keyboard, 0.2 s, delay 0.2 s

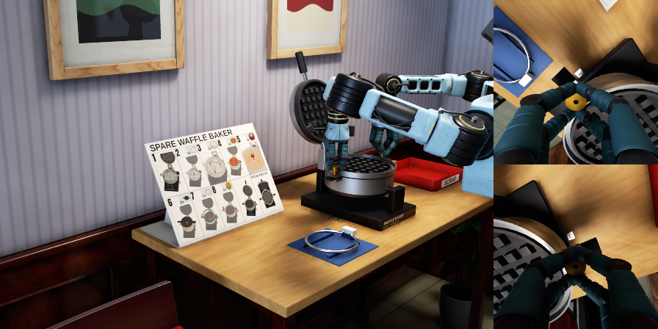R 454 489 1856, 0 100 0, 94 0 35, 0, tips 20 -1 128, 19 6 130, -19 2 129, -19 -5 130. L 271 488 1676, 0 100 0, -1 0 100, 0, tips 19 6 130, 19 -5 130, -19 -6 131, -19 5 130. Base. Camera 664, 0 28 96, 100 -1 0

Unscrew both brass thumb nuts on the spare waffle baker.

R> q24 L> q23
